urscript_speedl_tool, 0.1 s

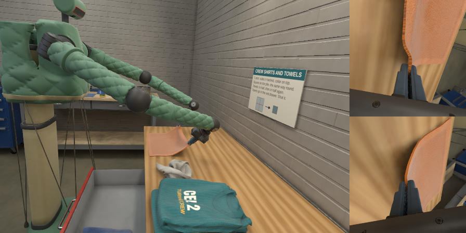R 131 492 1279, -56 74 36, -82 -56 -12, 3. L 70 499 1687, -54 82 -17, -82 -56 -12, 3. Base. Camera 1387, 2 24 97, 100 -7 0

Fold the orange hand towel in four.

speedl(in_tool([-0.001, 0.051, 0.005, 0.16, 0.03, -0.11]), a=5) # right
rq_move(250) # right
speedl(in_tool([-0.003, 0.051, 0.003, 0.15, 0.00, 0.01]), a=5) # left
rq_move(254) # left
set_base([0.000, 0.000, 0.00])
